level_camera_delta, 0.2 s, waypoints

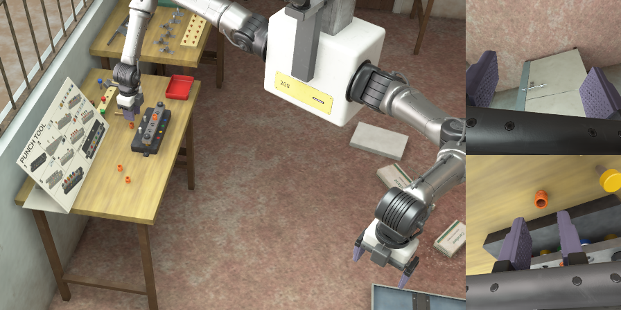R -337 1358 1602, 0 100 -1, 36 0 93, 32. L 332 991 694, 0 100 0, 78 0 -62, 94. Base. Camera 1428, 2 70 72, 100 -2 0

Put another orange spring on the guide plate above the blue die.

R495515501501497501500 L500500500 B500500500
